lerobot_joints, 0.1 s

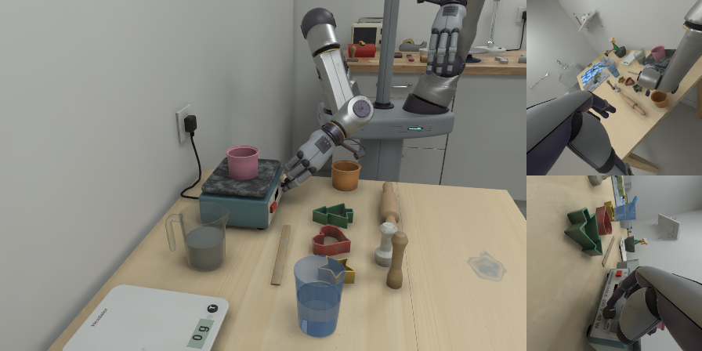R joints 5 53 99 -113 65 89, 636 -411 52, -16 -70 -70, 94 -32 10, 1, tips 14 32 136, 24 67 138, 6 32 79, -11 28 70. L joints -42 19 110 -43 35 44, 464 -10 302, 0 0 -100, -91 42 0, 106, tips 17 12 136, 28 -115 137, 5 -116 138, -18 -116 134. Camera 1600 -468 514, -91 0 -42, 1 100 -2
{"right_j1.pos": 5.2, "right_j2.pos": 53.0, "right_j3.pos": 98.8, "right_j4.pos": -113.4, "right_j5.pos": 64.5, "right_j6.pos": 89.0, "right_grip.pos": 1, "right_thumb_x.pos": 14.5, "right_thumb_y.pos": 32.0, "right_thumb_z.pos": 135.9, "right_index_x.pos": 23.8, "right_index_y.pos": 66.8, "right_index_z.pos": 138.2, "right_middle_x.pos": 5.5, "right_middle_y.pos": 31.7, "right_middle_z.pos": 79.0, "right_ring_x.pos": -11.0, "right_ring_y.pos": 27.8, "right_ring_z.pos": 70.2, "left_j1.pos": -42.2, "left_j2.pos": 18.7, "left_j3.pos": 110.0, "left_j4.pos": -43.4, "left_j5.pos": 35.0, "left_j6.pos": 44.2, "left_grip.pos": 100, "left_thumb_x.pos": 16.5, "left_thumb_y.pos": 12.1, "left_thumb_z.pos": 135.8, "left_index_x.pos": 28.4, "left_index_y.pos": -114.9, "left_index_z.pos": 137.3, "left_middle_x.pos": 5.5, "left_middle_y.pos": -115.6, "left_middle_z.pos": 137.8, "left_ring_x.pos": -17.6, "left_ring_y.pos": -116.1, "left_ring_z.pos": 133.8}

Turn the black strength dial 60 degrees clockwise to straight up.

{"right_j1.pos": 6.7, "right_j2.pos": 51.5, "right_j3.pos": 103.1, "right_j4.pos": -120.0, "right_j5.pos": 65.2, "right_j6.pos": 99.7, "right_grip.pos": 0, "right_thumb_x.pos": 19.6, "right_thumb_y.pos": 50.0, "right_thumb_z.pos": 130.8, "right_index_x.pos": 21.8, "right_index_y.pos": 44.6, "right_index_z.pos": 129.0, "right_middle_x.pos": 5.5, "right_middle_y.pos": 31.7, "right_middle_z.pos": 78.8, "right_ring_x.pos": -10.9, "right_ring_y.pos": 27.8, "right_ring_z.pos": 70.4, "left_j1.pos": -42.2, "left_j2.pos": 18.6, "left_j3.pos": 110.0, "left_j4.pos": -43.5, "left_j5.pos": 35.0, "left_j6.pos": 44.2, "left_grip.pos": 100, "left_thumb_x.pos": 16.5, "left_thumb_y.pos": 12.1, "left_thumb_z.pos": 135.8, "left_index_x.pos": 28.4, "left_index_y.pos": -114.9, "left_index_z.pos": 137.3, "left_middle_x.pos": 5.5, "left_middle_y.pos": -115.6, "left_middle_z.pos": 137.8, "left_ring_x.pos": -17.6, "left_ring_y.pos": -116.1, "left_ring_z.pos": 133.8}
